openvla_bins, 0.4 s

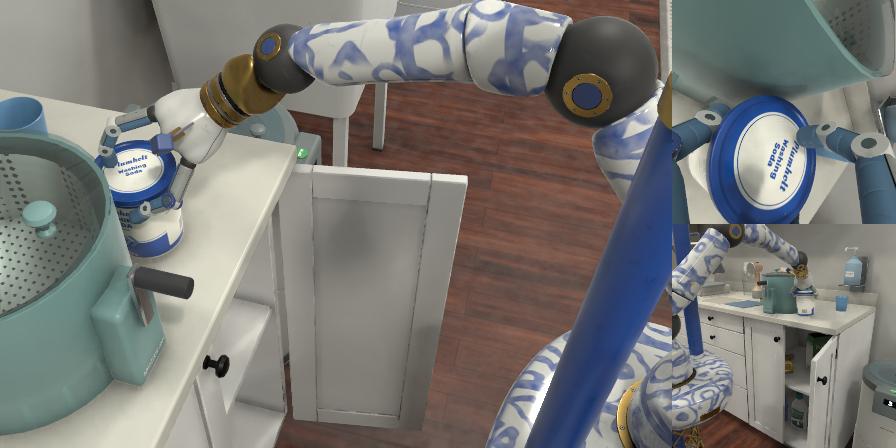R -255 -65 917, -81 45 38, -37 -89 27, 75, tips 0 -59 146, 18 10 141, -44 35 147. Camera 1654, 1 -68 -73

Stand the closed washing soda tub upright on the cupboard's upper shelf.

128 127 127 128 128 128 118 128 125 129 129 129 128 124 129 129
